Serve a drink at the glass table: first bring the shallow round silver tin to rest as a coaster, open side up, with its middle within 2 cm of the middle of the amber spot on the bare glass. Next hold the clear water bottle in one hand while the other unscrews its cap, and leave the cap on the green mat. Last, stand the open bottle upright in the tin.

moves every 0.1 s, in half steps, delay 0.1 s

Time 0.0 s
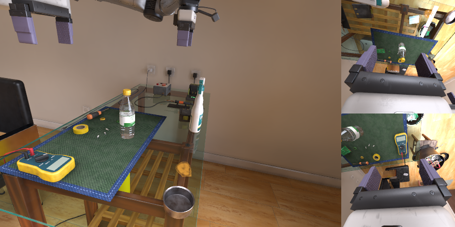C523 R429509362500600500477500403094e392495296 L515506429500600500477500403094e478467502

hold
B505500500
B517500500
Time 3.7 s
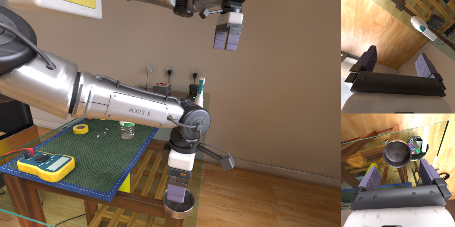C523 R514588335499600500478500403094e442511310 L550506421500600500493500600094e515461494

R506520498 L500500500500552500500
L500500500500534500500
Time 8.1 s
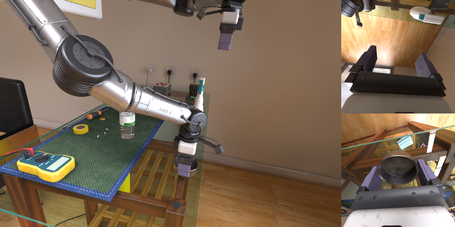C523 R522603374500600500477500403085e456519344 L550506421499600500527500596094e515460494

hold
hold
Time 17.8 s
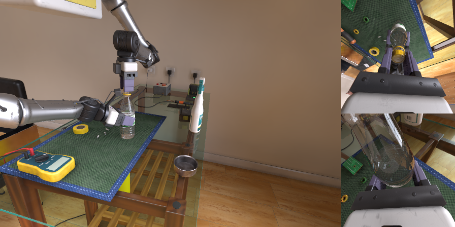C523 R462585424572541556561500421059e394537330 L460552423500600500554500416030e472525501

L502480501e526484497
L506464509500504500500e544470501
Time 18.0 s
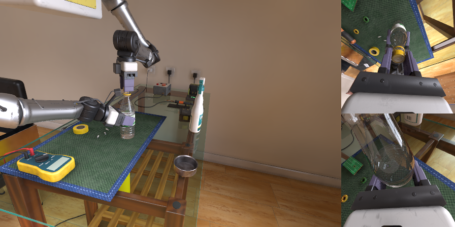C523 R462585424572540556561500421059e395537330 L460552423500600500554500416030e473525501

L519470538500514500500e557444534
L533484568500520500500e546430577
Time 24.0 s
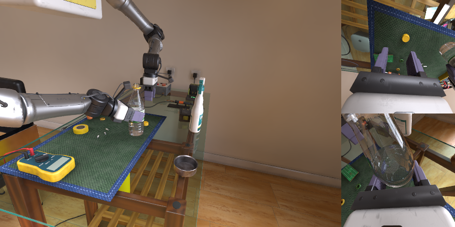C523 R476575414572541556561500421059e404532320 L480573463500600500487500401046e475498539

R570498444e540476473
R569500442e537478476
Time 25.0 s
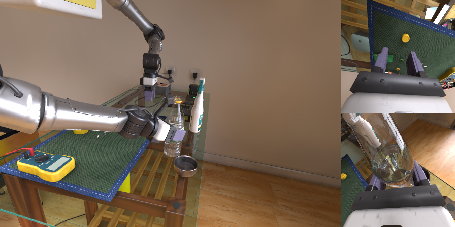C523 R514575383573541555561500421059e424520309 L480573463500600500487500401046e475498539

R550496462
R534498472
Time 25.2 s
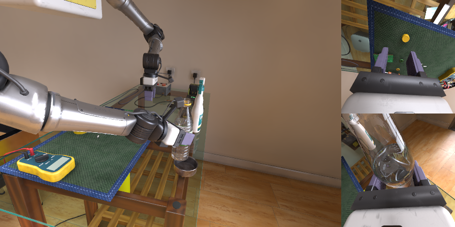C523 R520575379573541555561500421059e428519309 L480573463500600500487500401046e475498539

R521498480
R510500489
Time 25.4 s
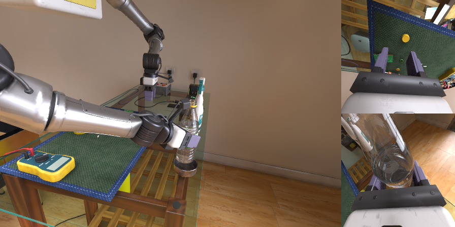C523 R523575376573541555561500421059e430518310 L480573463500600500487500401046e475498539

hold
R502498499
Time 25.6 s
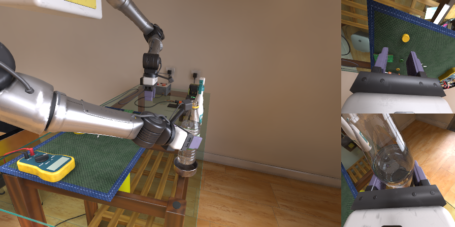C523 R524575375573541555561500420059e430518310 L480573463500600500487500401046e475498539

hold
hold
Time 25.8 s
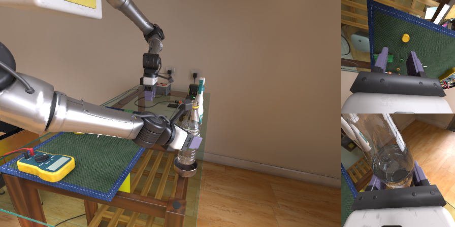C523 R524575375573541555561500420059e430518310 L480573463500600500487500401046e475498539

R500502500
R500508500
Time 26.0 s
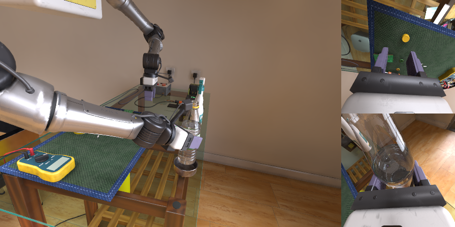C523 R524575375573541555561500420059e430518310 L480573463500600500487500401046e475498539

R500510500
R500510500
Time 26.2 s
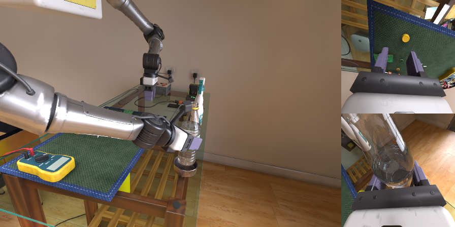C523 R524576375573541555561500420059e430519311 L480573463500600500487500401046e475498539

R500510500
R500510500
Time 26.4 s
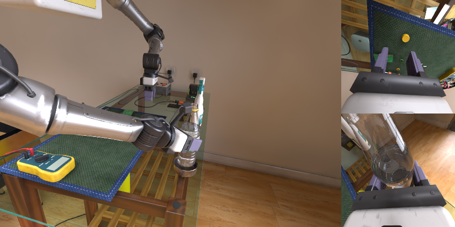C523 R524578375573541555561500420059e430520312 L480573463500600500487500401046e475498539

R500510500
R500510500
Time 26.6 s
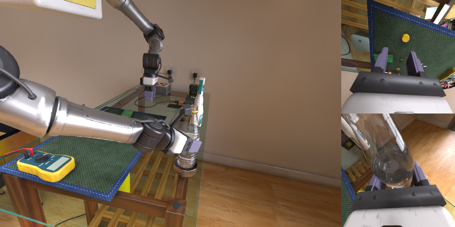C523 R524579375573541555561500420059e429521313 L480573463500600500487500401046e475498539

R499510498
R499508498
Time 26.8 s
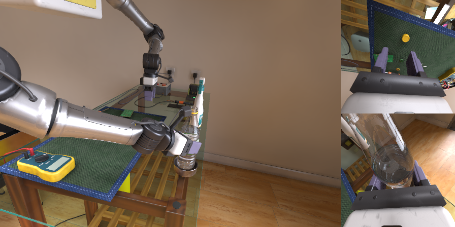C523 R524580375573541555561500420059e429522314 L480573463500600500487500401046e475498539

R500508500
R500510500
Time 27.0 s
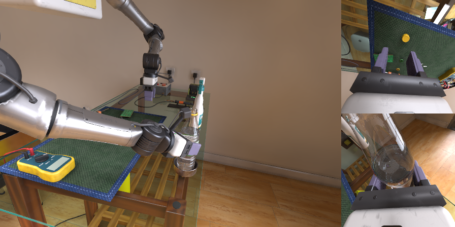C523 R524581375573541555561500420059e428522315 L480573463500600500487500401046e475498539

R502510499
R502510499
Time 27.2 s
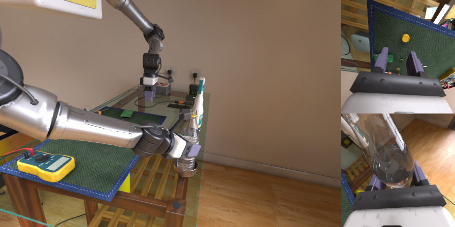C523 R524583375573541555561500420059e428523316 L480573463500600500487500401046e475498539

R500508500
R500506500
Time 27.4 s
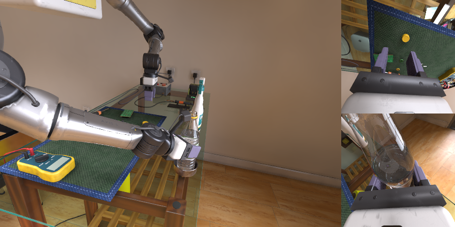C523 R524584375573541555561500420059e428524317 L480573463500600500487500401046e475498539

R500502500
R502502499
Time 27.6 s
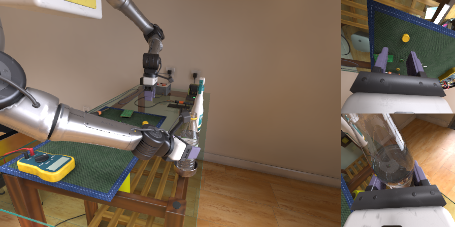C523 R524585375573541555561500420059e428525318 L480573463500600500487500401046e475498539

R501502498
R499504498
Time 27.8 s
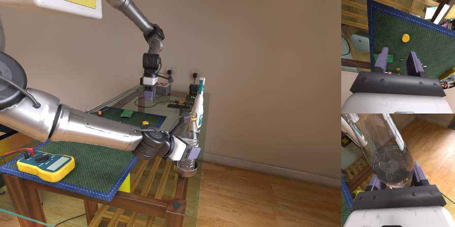C523 R524585375573541555561500420059e428525318 L480573463500600500487500401046e475498539

R498506499
R500498500500500500500
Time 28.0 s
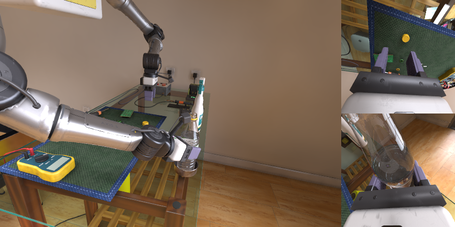C523 R525585375573540555561500420059e427525318 L480573463500600500487500401046e475498539

R498498501
hold
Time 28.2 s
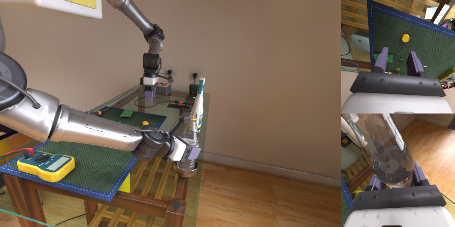C523 R524585375573540555561500420059e427525318 L480573463500600500487500401046e475498539

hold
hold
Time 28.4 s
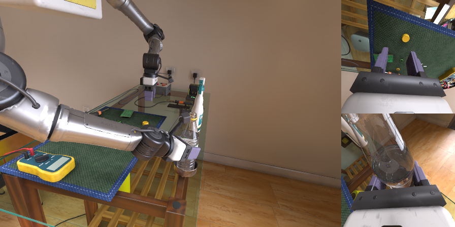C523 R524585375573540555561500420059e427525318 L480573463500600500487500401046e475498539

hold
R500500500500500500525
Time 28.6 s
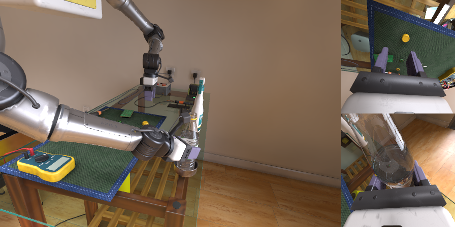C523 R524585375573540555561500420059e427525318 L480573463500600500487500401046e475498539

hold
hold
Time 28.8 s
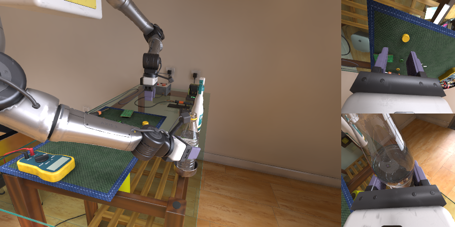C523 R524585375573540555561500420059e427525318 L480573463500600500487500401046e475498539

hold
hold
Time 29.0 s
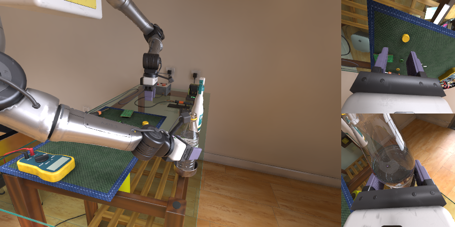C523 R524585375573540555561500420074e427525318 L480573463500600500487500401046e475498539

hold
R498500499
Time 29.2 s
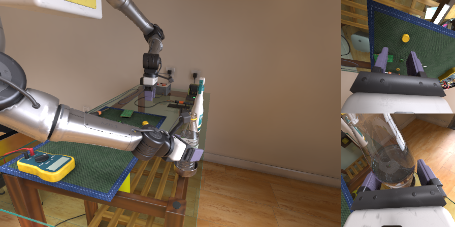C523 R524585375573540555561500420084e427525318 L480573463500600500487500401046e475498539

R489498490
R476496482
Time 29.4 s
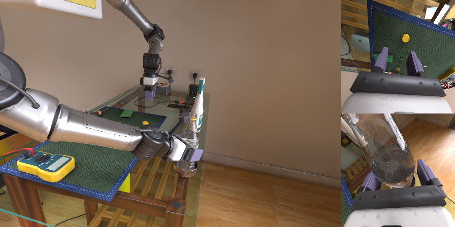C523 R524585375573540555561500420084e427525318 L480573463500600500487500401046e475498539

R459492470
R446486461
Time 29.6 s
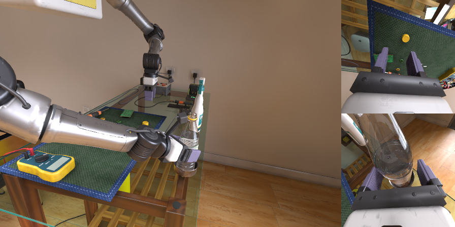C523 R521584372573540555561500420084e425525316 L480573463500600500487500401046e475498539

R438478453
R435470451
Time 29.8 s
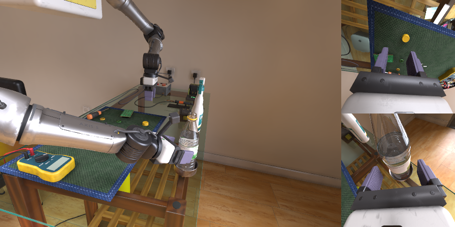C523 R514582368573541555560500420084e419523311 L480573463500600500487500401046e475498539

R440466454
R448468462
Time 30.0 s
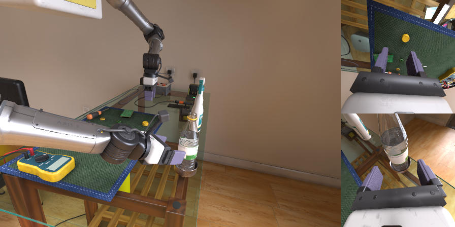C523 R507579362573541555560500420084e413520305 L480573463500600500487500401046e475498539

R463474471
R474482482
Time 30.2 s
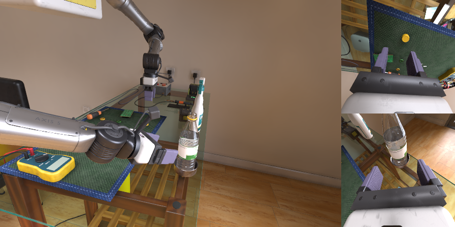C523 R502575358573541555560500420084e407517299 L480573462500600500487500401046e475498539

R487490491
hold
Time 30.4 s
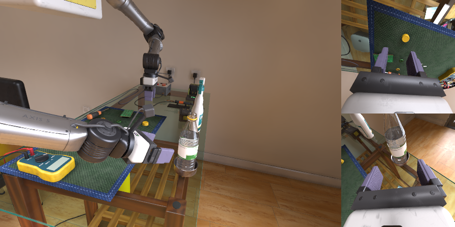C523 R499574356573541555560500420084e404515297 L480573463500600500487500401046e475498539

R500500500
hold
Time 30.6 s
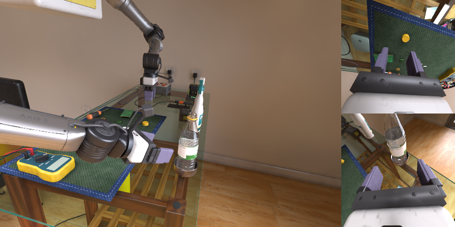C523 R499574356573540555561500420084e403514297 L480573463500600500487500401046e475498539

hold
hold
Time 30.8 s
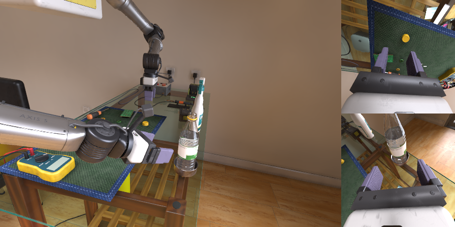C523 R499574356573540555561500420084e403515297 L480573463500600500487500401046e475498539

hold
hold
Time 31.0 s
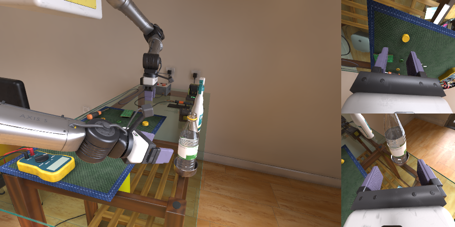C523 R499574356573540555561500420084e403515297 L480573463500600500487500401046e475498539

hold
hold
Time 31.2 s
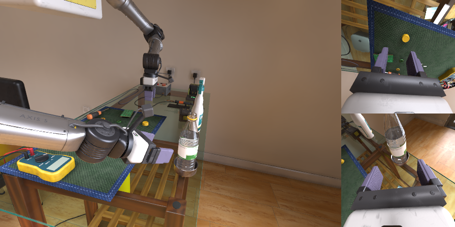C523 R499574356573540555561500420084e403515297 L480573463500600500487500401046e475498539

done
